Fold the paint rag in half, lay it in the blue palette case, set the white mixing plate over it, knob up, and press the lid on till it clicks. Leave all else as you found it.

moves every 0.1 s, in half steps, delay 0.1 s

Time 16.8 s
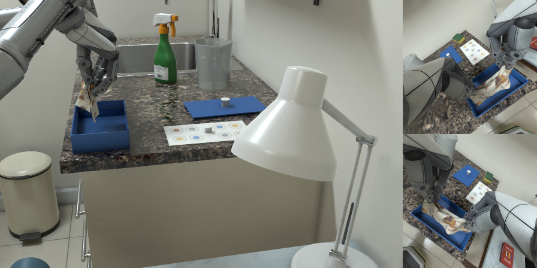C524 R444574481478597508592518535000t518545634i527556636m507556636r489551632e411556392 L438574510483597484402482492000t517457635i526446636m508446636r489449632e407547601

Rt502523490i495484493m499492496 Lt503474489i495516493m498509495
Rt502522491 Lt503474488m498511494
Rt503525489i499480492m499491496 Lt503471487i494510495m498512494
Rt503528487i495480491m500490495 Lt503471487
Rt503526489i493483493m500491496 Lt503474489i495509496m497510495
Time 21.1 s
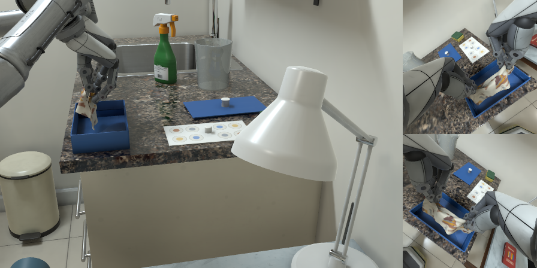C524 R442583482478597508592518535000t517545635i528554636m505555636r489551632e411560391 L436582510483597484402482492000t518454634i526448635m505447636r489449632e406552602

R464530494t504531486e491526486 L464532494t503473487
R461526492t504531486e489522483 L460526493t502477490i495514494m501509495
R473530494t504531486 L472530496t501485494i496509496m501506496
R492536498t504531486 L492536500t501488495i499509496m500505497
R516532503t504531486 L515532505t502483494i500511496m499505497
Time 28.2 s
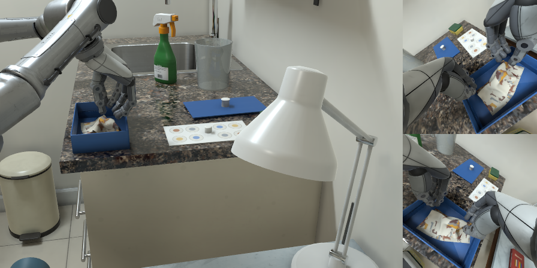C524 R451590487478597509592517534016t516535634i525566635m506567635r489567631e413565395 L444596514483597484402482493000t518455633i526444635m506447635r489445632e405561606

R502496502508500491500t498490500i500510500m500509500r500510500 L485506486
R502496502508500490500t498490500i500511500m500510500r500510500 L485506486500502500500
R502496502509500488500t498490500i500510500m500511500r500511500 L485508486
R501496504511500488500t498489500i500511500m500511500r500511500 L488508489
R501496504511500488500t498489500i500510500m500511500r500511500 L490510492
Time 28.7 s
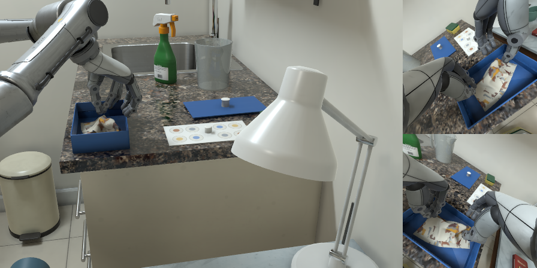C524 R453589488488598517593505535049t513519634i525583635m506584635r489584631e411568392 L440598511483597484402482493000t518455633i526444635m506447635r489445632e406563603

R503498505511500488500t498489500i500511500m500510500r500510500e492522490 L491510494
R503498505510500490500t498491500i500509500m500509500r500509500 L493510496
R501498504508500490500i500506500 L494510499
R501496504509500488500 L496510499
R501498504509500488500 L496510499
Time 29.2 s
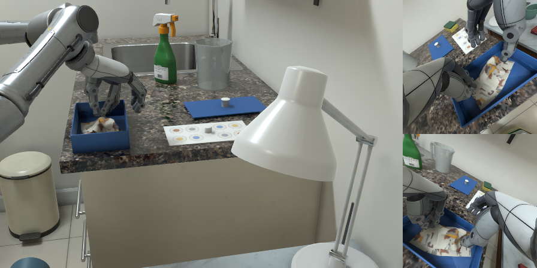C524 R454589489499597525593492535074t511506634i525596635m506596635r489596631e408572389 L439601510483597484402482493000t518455633i526444635m506447635r489445632e406565603

R502500502508500490500 L496508499t502488496i498511497m500506499r500504500
R500500502508500491500 L496508499t504478491i496516494m500509497
R500502502 L494506499t505474488i494518492m500509496
R500508502502500498500 L494504501
R499510504 L496504501i493514493
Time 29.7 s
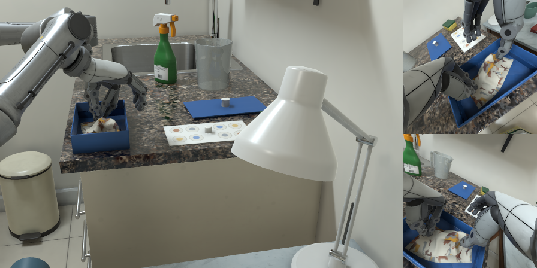C524 R455590490505595531593485534074t511506634i525596635m506596635r489596631e407575386 L438603509483597484402482493000t518452633i528449635m508450635r489449632e406567603

R498510502 L496504501t503475488m498507496
R498506502 L496502501t503475488i492515493
Lt503476488
Lt502477489
Lt502477489
Lt502477489
L498498500t502478489
Lt502478489
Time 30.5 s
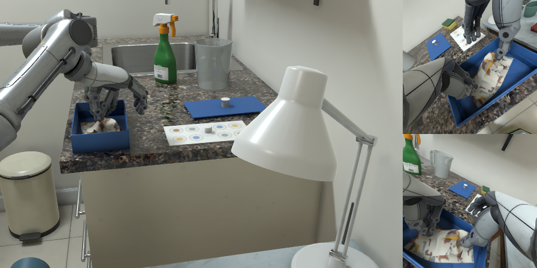C524 R455591490505595531593484534074t511506634i525596635m506596635r489596631e406576386 L438604509483597484402482493000t519450633i528446636m506452633r489449632e406567603

Lt502478489
R498506498 L498500502t502478489
R502518492 L498502502t502478489
R502528492 L498504502t502478489
R501530496 L498502500t502478489
R500528500 Lt502478489
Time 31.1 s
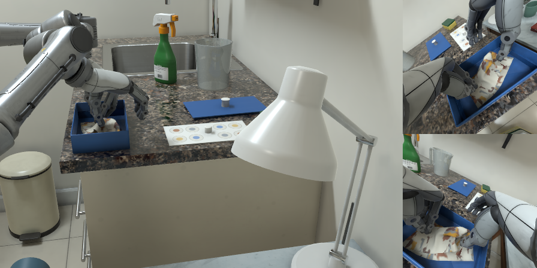C524 R456596488504595531593484534074t511506634i525596635m506596635r489596631e405579385 L438605509483597484402482493000t519449633i528446636m506453633r489449631e406568603

R497524503 Lt502478489
R497520505 Lt502478489
R497518503 Lt502478489
R498512502 Lt502478489
R498504500 Lt502478489
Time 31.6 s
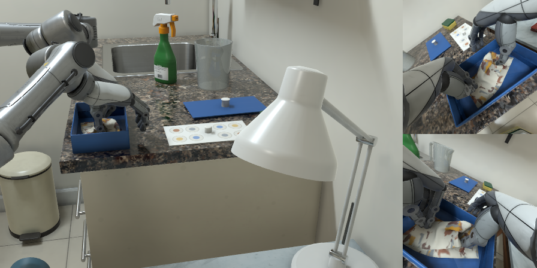C524 R456602489504595531593484534074t511506634i525596635m506596635r489596631e404582385 L438605509483597484402482493000t519449633i528446636m506453633r489449631e406568603

Lt502478489
Lt502478489
Rt500499499 Lt502478489
Lt502478489
R501500496498500498500 Lt502478489
R502500492495500497500t500499500 Lt502478489
R503500488495502497500 Lt502478489
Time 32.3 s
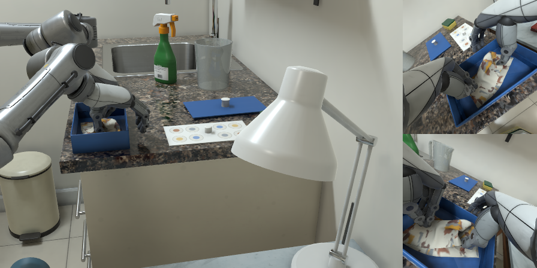C524 R456603488505596529593485534074t511506633i525596635m506596635r489596631e404581384 L438605509483597484402482493000t519449633i528446636m506453633r489449631e406568603

R503500486493502496500 Lt502478489
R503500484493500496500t500498501 Lt502478489
R503500484493500496500 Lt502478489
R504500482491502496500e498498498 Lt502478489
R503500484491502496500 Lt502478489
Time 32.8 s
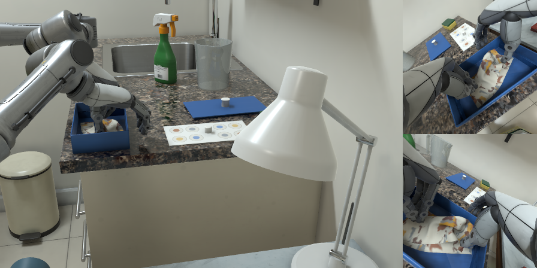C524 R458602484508597522593485534074t511506634i525596635m506596635r489596631e403579383 L438605509483597484402482493000t519449633i528446636m506453633r489449631e406568603

R503502488493500496500 Lt502478489
R502502490495500497500 Lt502478489
R502502492 Lt502478489
R501502496498500498500 Lt502478489
Rt500499499 Lt502478489
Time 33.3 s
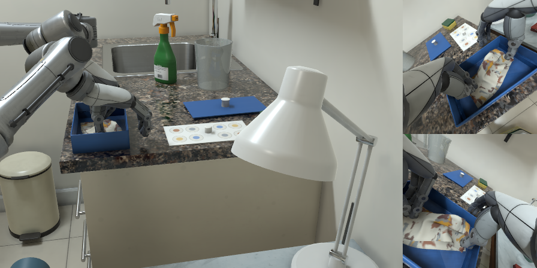C524 R459602481509598518593485534075t511506634i525596635m506596635r489596631e403578383 L438605509483597484402482493000t519449633i528446636m506453633r489449631e406568603

Lt502478489
Lt502478489
Lt502478489
R498488500t501504500i500497500m500497500r500497500 L498486502t502478489
R498460500t501508501i500493500m500493500r500493500 L498454502t502478489
R503432503500502500500t502511501i500490500m500490500r500491500 L496422507t502478489
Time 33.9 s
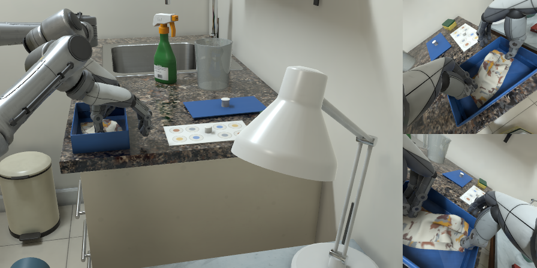C524 R459599481510598518593484534068t512509634i525593635m506593635r489593631e404576383 L438601509483597484402482493000t519449633i528446636m506453633r489449632e406565602

R515418507500508500500t502511500i500489500m500490500r500490500 L497402524500504498500t502478489
R533428515498518502500t502510500i500490500m500490500r500490500 L497408551503512495500t502478489
R555456522495534505500t502509500i500490500m500490500r500489500 L498436585506520489500t502478489
R570482527494544507500t501507500i500495500m500495500r500495500 L497464610509526488500t499504501i496500499m501493502r500496500
R579494531494548507500t500502500i500496500m500496500r500496500 L495476618509528488500
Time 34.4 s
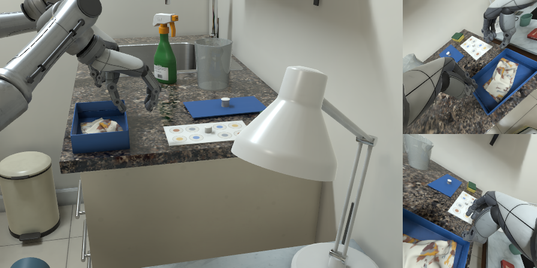C524 R471585485509599514599489512037t514524634i525577635m506577635r489577631e413564396 L438582526488599490401489506000t519450633i528445636m506451633r489448631e397554617

R582496530494550507500t500502500r500498500e546478600 L495476616509528488500t500494498i496506497m500497500e412488594
R580496528494550507500t500504499i500496499e543478605 L496476614509526486500t502492496i497509496
R578500527492550507500t500499500i500499500 L494478601509524488500t500501500i499505499m500497502
R578506525493550505500t500501500 L495482581506518491500t500503500i499504499
R575518524493550505500t500506499i499497499m500498499 L496488554503512495500m500497502
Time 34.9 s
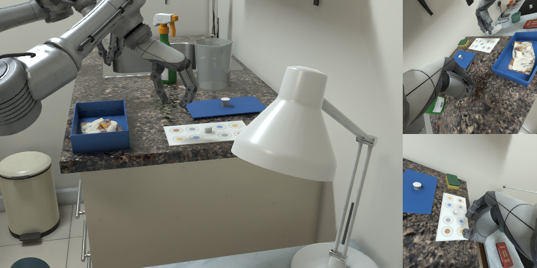C524 R493585492505600506594497467033t515526634i525574635m506575635r489576631e423557423 L438576555499600499404499528000t518451632i526443637m506449634r489445632e373551638

R571530522495550505500t500499500i499500500m501500500e512472623 L499494524503506497500
R560536517495544505500t500499500i500501500e501478617 L499498506i499503499
R543534509495534503500m500501501
R523526505496524499500 L498496498500500500500
R510514502497512497500 L497496497t500502500m500496501
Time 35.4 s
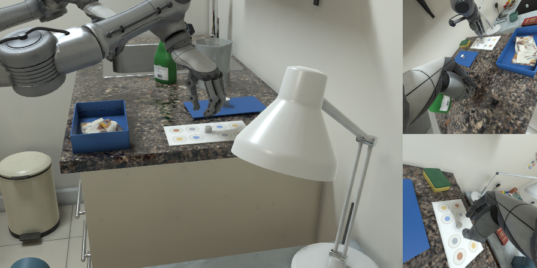C524 R507593496499600501577501436032t515527634i525574635m507575636r489576631e424552451 L438576559500600500405500531000t518452632i526443636m506450634r489445632e370551640

R502506498498504498500t500500501
Li499502499m500496502
R498502498
hold
R497498497500502500500 Li500502500
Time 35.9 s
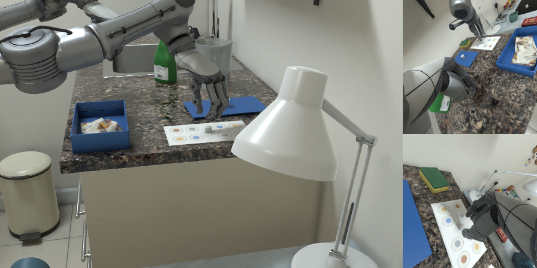C524 R508595497500600500576500434032t515527635i525574635m506575636r489576631e424552452 L438576559500600500405500531000t518454632i526443636m506446635r489445632e370551641

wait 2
Lm500501500
Lt500499500
Li499502499
hold
R495498495 L497496495
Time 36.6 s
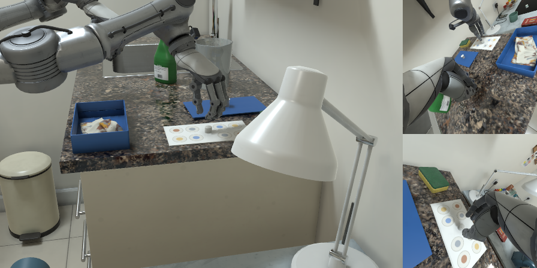C524 R508595497500600500575500434032t515527635i525574635m506575636r489576631e424552453 L438576559500600500405500531000t518455633i526444636m506447635r489445632e370551641

hold
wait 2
Lt500498500
R497500497
R498514498
R501530496
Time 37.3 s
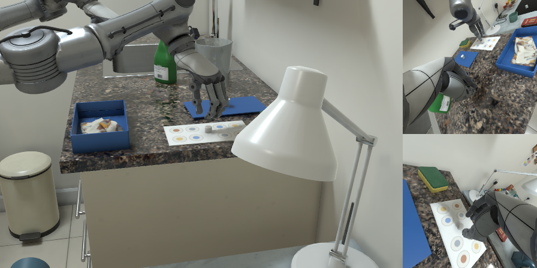C524 R507595496500600500575500434032t515527635i525574635m506575636r489576631e424553452 L438575559500600500405500531000t518454633i526444636m506447635r489445632e370551640

R500532498
R500528498
R498524498
R497520497
R497512497
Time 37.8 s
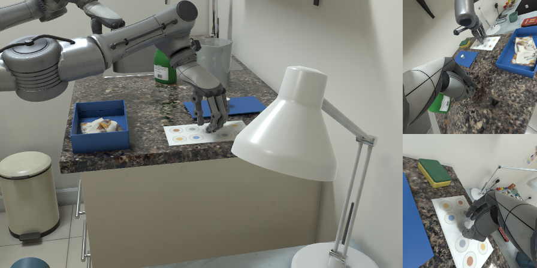C524 R508603496500600500575500434032t515527635i525574635m506575636r489576631e425557452 L438575559500600500405500531000t518454633i526444636m506447635r489445632e370551640

hold
hold
hold
Rt501504500i500498501m500496500r500497500
Rt501506500i500496501m500494500r500495500
Rt501506500i500495500m500494500r500495500
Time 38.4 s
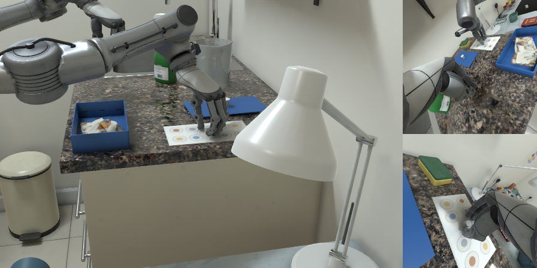C524 R508604496500600500575500434026t515531635i525572636m506572636r489573631e425557452 L438575559500600500405500531000t518454633i526444636m506447635r489445632e370551640

Rt501505500i500493500m500494500r500495500
Rt501505500i500494500m500494500r500495500
Rt501505500i500494500m500494500r500495500
Rt501505500i500493500m500494500r500495500
Rt500502499i500497499m500499499r500494500
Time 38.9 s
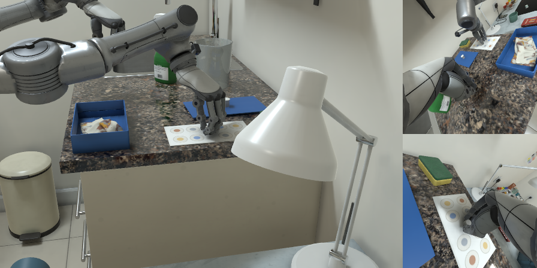C524 R508604496500600500575500434012t516536635i525564637m506563636r489564631e425557452 L438575559500600500405500531000t518454633i526444636m506447635r489445632e370551640

Rt501507497i499496498m500499498r500493500
Rt501512496i499495497m500498498
Rt501515495i499493497m500496498
Rt501513496i499492497m500496499
R494484499500498500500t501512497
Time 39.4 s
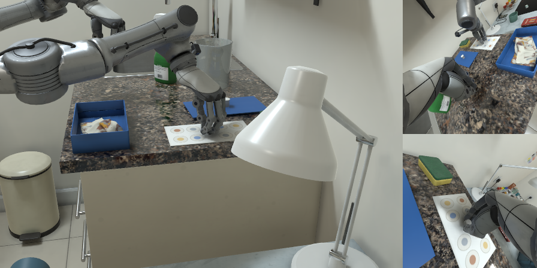C524 R508604496500600500575500434010t517538634i525564635m507563635r489558631e425557452 L438575559500600500405500531000t518454633i526444636m506447635r489445632e370551640

R492458498500496500500t501512497
R488436497500496500500t501512496
R482426496500494500500t501512496 L497498497
R472434496500484500500t501512496
R455452499502468500500t501512496
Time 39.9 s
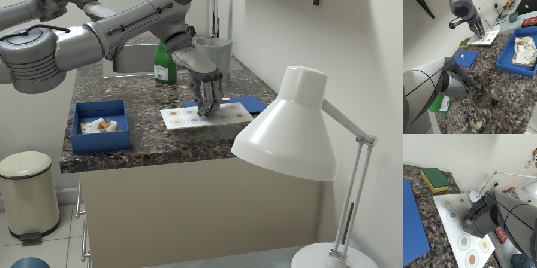C524 R504590496500600499580499440010t517538634i525564635m507564636r489558631e424550447 L438575559500600500405500531000t518454633i526444636m506447635r489445632e370551640

R441472498502452500500t501512496e502516415
R426488494500442500500t501512496e498528403
R415498494500438502500t501512496e492530406
R413500495502436502500t501512496
R415498498502436502500t501512496
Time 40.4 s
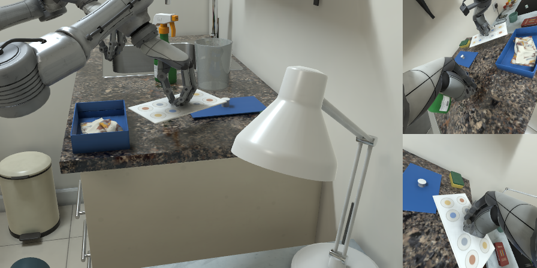C524 R485587496502600500599498488010t517538634i525564635m507564636r489558631e423555421 L438576558500600500405500531000t518454633i526444636m506447635r489445632e370551640

R415496498502436502500t501512496
R415500498501436504500t501512496
R415500498501436504500t501512497
R415498498502436502500t501512497
R416498498502436502500t501512496e481536455 Li499503499
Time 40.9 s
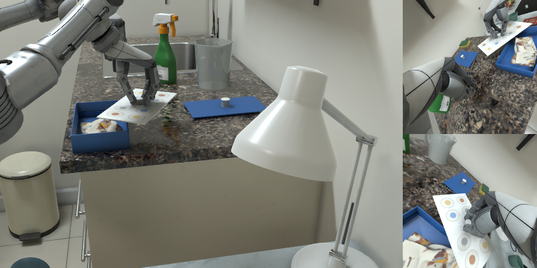C524 R460586496501600500586499551010t516538634i525564635m507564636r489558631e417560403 L438575558500600500405500531000t518454633i526444636m506447635r489445632e370551640

R421502497502442502500t501512496m500495498
R429506497502452502500t501512496
R439510499500466502500t501512496
R451514500t501512496
R464514498t501512496
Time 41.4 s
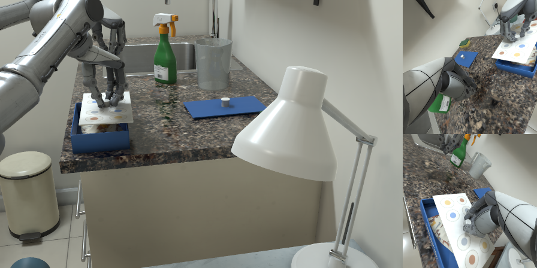C524 R445588496501600500566499575010t516538634i525564635m507563636r489558631e413566396 L438575558500600500405500531000t518454633i526444636m506447635r489445632e370550640

R478508499502500502500t501512496
Rt501512496
R496500499t501512496
Rt501512496
Rt501512496
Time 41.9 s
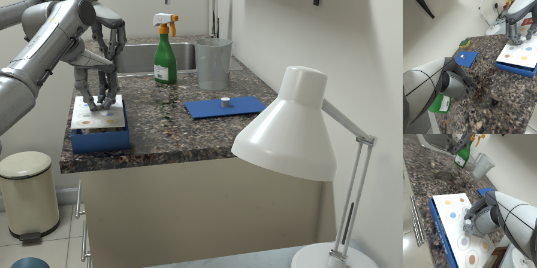C524 R442590496500600501566499575010t517538634i525564635m507563636r489558631e413567395 L438575558500600500405500531000t518454633i526444636m506447635r489445632e370550640

Rt501512496
Rt501512496
Rt501512497
Rt501512497
Rt501512496
R498502500
R500512502497498495500
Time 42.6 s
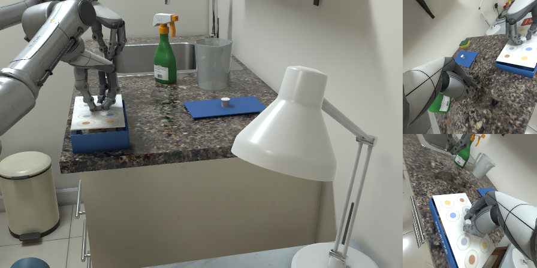C524 R442590496500600501566499575010t516538634i525564635m507563636r489558631e413567395 L438575558500600500405500531000t518454633i526444636m506447635r489445632e370550640

R500514502497498493500
R500506500499500496500
hold
R498498500
hold
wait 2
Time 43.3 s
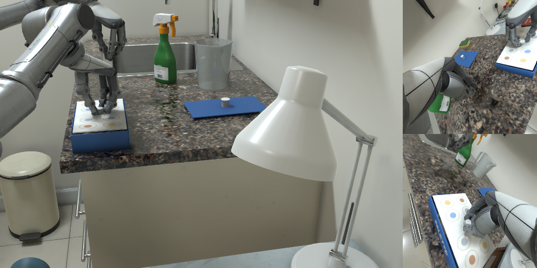C524 R442593496503600499565498576010t516538634i525564635m507563636r489558631e413568395 L438575558500600500405500531000t518454633i526444636m506447635r489445632e370550640

R498498500
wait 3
R498500500
R498504498
R498506498
R498506500
R498506500
hold
